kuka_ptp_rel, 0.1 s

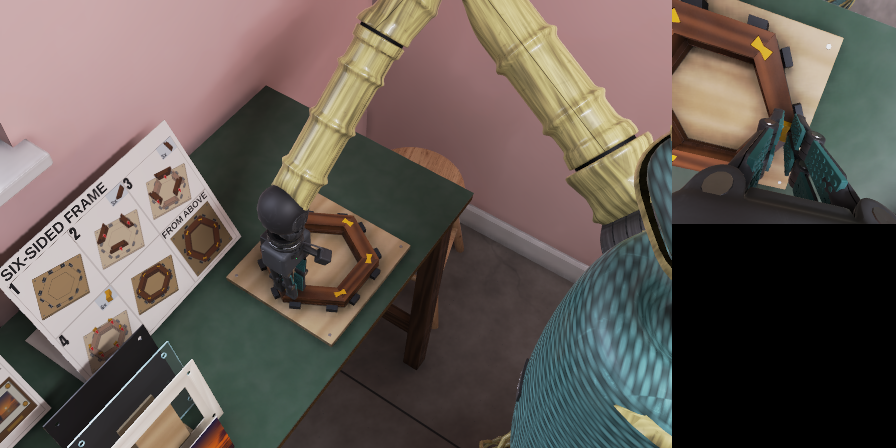R joints 122 32 34 117 -78 -46 -97, 640 -167 59, 0 1 -100, 28 96 0, 12. Torso joints 655. Base. Camera 291 537 1314, 20 -56 -81, -94 -34 0

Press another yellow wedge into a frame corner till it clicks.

PTP_REL {A1 0.34, A2 0.09, A3 0.04, A4 0.17, A5 0.22, A6 -0.17, A7 -0.08}
GRIP(0.0)
